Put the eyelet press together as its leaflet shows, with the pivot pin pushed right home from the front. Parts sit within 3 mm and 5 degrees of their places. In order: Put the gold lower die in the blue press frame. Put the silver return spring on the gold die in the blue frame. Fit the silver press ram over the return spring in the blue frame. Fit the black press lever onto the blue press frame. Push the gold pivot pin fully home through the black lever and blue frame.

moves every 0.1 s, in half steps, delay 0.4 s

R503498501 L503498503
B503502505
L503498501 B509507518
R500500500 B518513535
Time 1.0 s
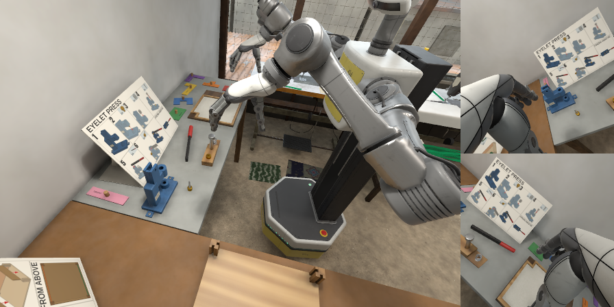C544 R523596487500600500400500505104t509490633i525612635m507613635r489613631e555560571 L510582364500600500600500495103t509510633i525388635m506387635r489387631e592574308

B526519550
B532524561
B535527567
B535527568
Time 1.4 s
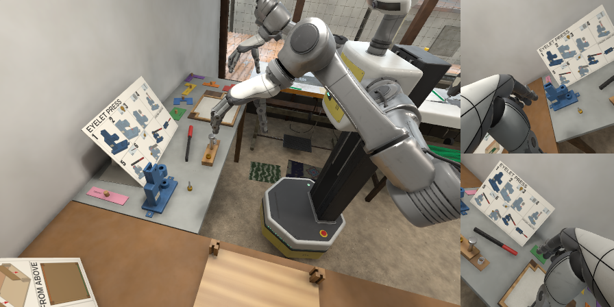C544 R518596479500600500400500499104t509490633i525612635m507613635r489613631e545560563 L512581355500600500600500500103t509510633i525388635m506387635r489387631e596574303

B532525564
B527521554
B520515540
B512508522
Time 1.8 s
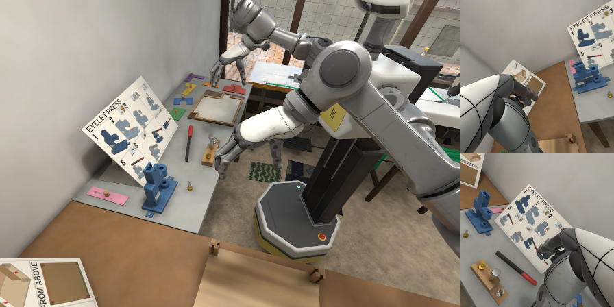C544 R502596446501600500401501483104t509490633i525612635m507613635r489613631e521560540 L516583323500600500599500517103t509510633i525388635m506387635r489387631e607574289

hold
hold
hold
hold
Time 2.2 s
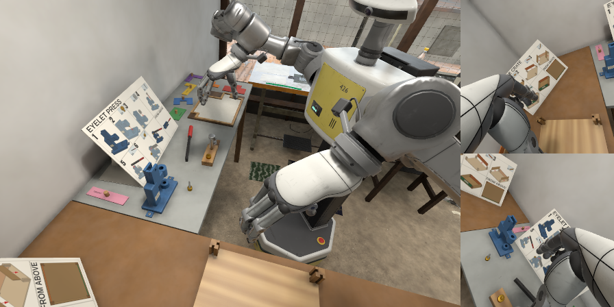C544 R495596416500600501405500469104t509490633i525612635m507613635r489613631e496560508 L526583297500600501595500531103t509510633i525388635m506387635r489387631e624573275

hold
hold
hold
hold
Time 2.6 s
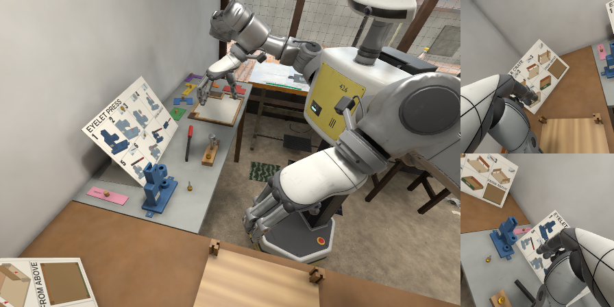C544 R495596418500600500405500469104t509490633i525612635m507613635r489613631e495560508 L527582298500600500595500531103t509510633i525388635m506387635r489387631e624573275

hold
hold
hold
Ri499500500m500493500r500498500
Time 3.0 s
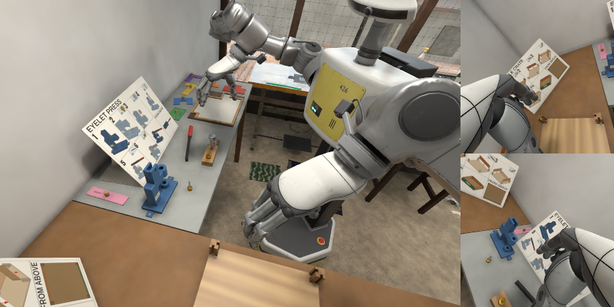C544 R495596417500600500405500469104t509490633i525612635m507613635r489613631e495560507 L526582297500600500595500531103t509510633i525388635m506387635r489387631e624574275

Ri496500500m499472494r499479500
Ri493500500m499446474r499445485
Ri493500499m500446451r500438458
Rm501468458r501458444
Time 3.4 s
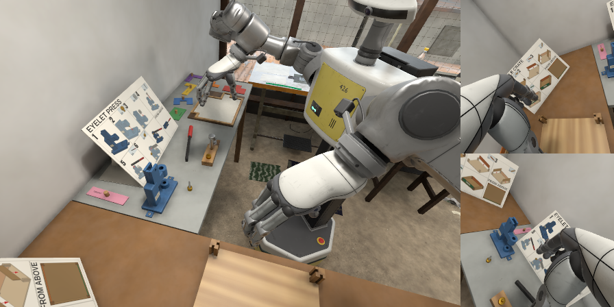C544 R495596417500600500405500469104t509490633i525612635m507611635r489613631e495560507 L526582297500600500595500531103t509510633i525388635m506387635r489387631e623574275

Ri498502499m501490478r502486459
Rm501498492
Rm500499494r501500494
Rr500500498
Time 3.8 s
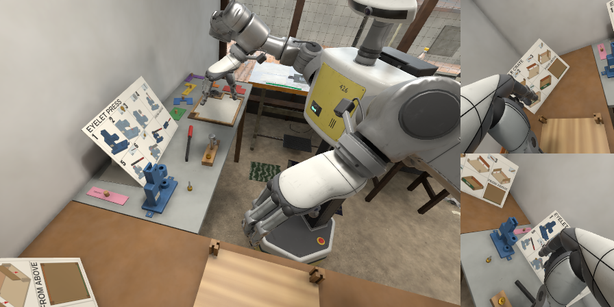C544 R495596417500600500405500469074t509490633i518609635m506551597r488549601e495560507 L526582298500600500595500531103t509510633i525388635m506387635r489387631e623574275

Rm500500498 Li499500500m500507500r500502500
Li496500500m499528494r499521500
Li493500500m499554474r499555485
Li493500500m500554451r500562458
